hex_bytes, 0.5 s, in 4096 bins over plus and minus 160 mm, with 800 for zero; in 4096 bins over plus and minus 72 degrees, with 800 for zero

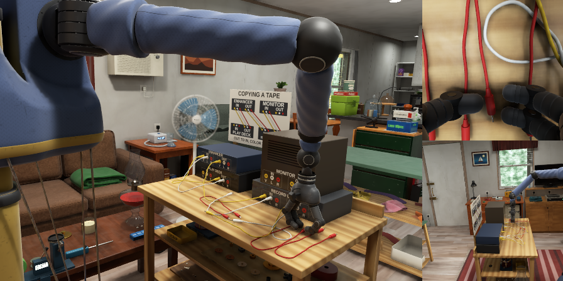R 340 511 1097, 0 100 0, -57 0 82, 21, tips 0 -23 158, 15 21 160, -15 21 160. Base. Camera 1319, 1 18 98, 100 -3 0

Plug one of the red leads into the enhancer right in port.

80E7C68138347F36C6ED18008457F98007CB8018007BE801800800800
